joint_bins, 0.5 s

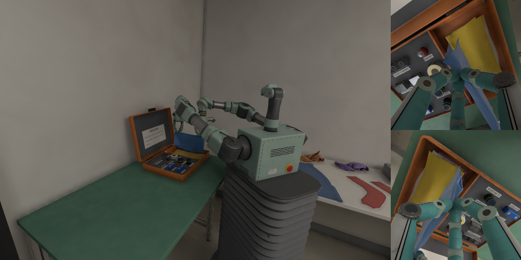R joints 109 -13 -93 52 -109 113 75, 528 149 215, 5 5 -100, -69 72 0, 0, tips 0 -14 145, 6 1 147, -4 1 147. L joints 114 21 -120 47 -99 107 -60, 659 273 212, 7 7 -100, 69 -72 0, 2, tips 0 16 144, 4 1 147, -6 1 147. Torso joints 329. Base. Camera -607 678 622, 88 -38 -28, -39 -92 4

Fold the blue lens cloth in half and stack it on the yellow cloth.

126 111 125 103 129 128 120 18 128 128 128 128 128 128 128 128 128 127 137 128 133 127 122 127 26 128 128 128 128 128 128 128 128 128 128 128 128 128
